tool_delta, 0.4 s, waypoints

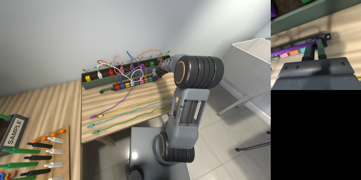R 170 542 570, -11 87 49, 98 1 20, 13. Base. Head 1 53. Camera 603, 0 80 60, 100 0 0

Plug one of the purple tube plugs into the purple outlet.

R500500499500500500519 B500500500
